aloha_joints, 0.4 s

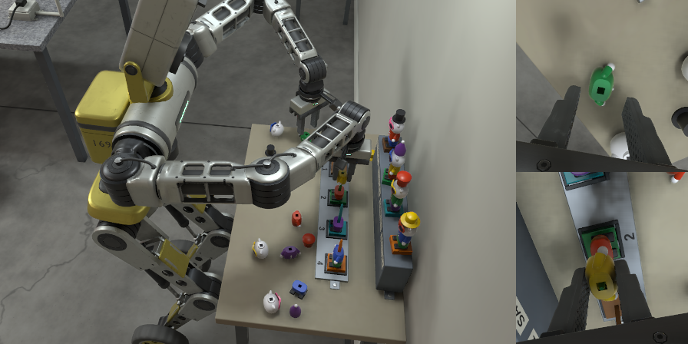R joints 96 0 -97 61 -81 86 -32, 508 34 108, 0 0 -100, -100 -4 0, 25. L joints 109 57 -121 115 93 -73 12, 397 251 60, 0 0 -100, -68 -73 0, 41. Torso joints 351. Base. Camera 432 -844 1110, -11 64 -76, 99 17 0
[1.905, 0.998, -2.104, 2.003, 1.631, -1.272, 0.202, 0.38, 1.672, 0.008, -1.701, 1.066, -1.420, 1.509, -0.567, 0.23, 0.351, 0.000, 0.000, 0.000]

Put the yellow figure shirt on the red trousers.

[1.888, 0.981, -2.151, 1.994, 1.603, -1.214, 0.209, 0.38, 1.611, 0.006, -1.733, 1.065, -1.456, 1.449, -0.565, 0.18, 0.350, 0.000, 0.000, 0.000]
